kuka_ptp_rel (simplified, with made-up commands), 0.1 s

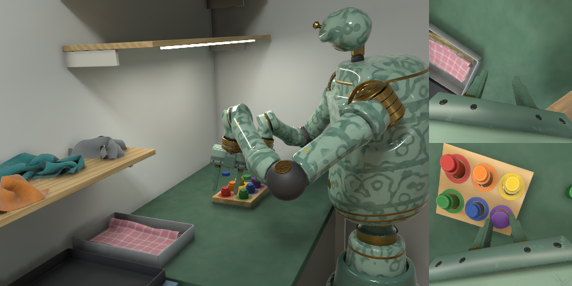R joints 31 37 -39 131 92 -139 99, 389 -189 67, 21 4 -98, 17 -99 0, 34. L joints 65 36 -57 116 110 -136 26, 469 164 151, 21 0 -98, -98 0 -21, 51. Torso joints 311. Base. Camera 331 1336 579, 13 -96 -24, -99 -13 -5

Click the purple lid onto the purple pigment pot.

R: PTP_REL {A1 -0.19, A2 -0.07, A3 0.07, A4 -0.09, A5 -0.33, A6 0.19, A7 -0.29}
R: GRIP(0.0)
